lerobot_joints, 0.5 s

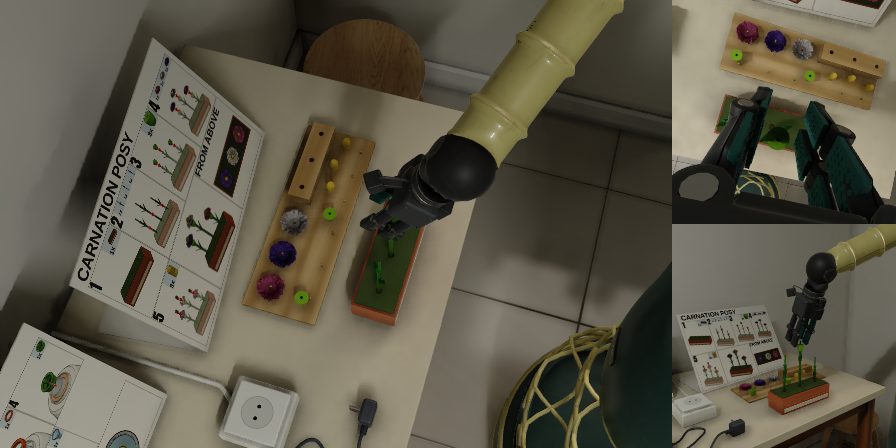R joints 156 29 50 127 -68 -58 80, 588 -51 218, 42 -1 -91, -2 -100 0, 34. Torso joints 439. Base. Camera 451 449 1382, 16 -37 -92, -95 -30 -4
{"j1.pos": 155.6, "j2.pos": 28.7, "j3.pos": 50.2, "j4.pos": 126.7, "j5.pos": -68.4, "j6.pos": -58.0, "j7.pos": 79.9, "grip.pos": 31, "t1.pos": 439.2, "forward.pos": 0.0, "left.pos": 0.0, "turn_left.pos": 0.0}

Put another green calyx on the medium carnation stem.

{"j1.pos": 151.8, "j2.pos": 22.0, "j3.pos": 50.8, "j4.pos": 120.1, "j5.pos": -67.8, "j6.pos": -57.5, "j7.pos": 83.3, "grip.pos": 31, "t1.pos": 439.1, "forward.pos": -0.1, "left.pos": 0.0, "turn_left.pos": 0.0}
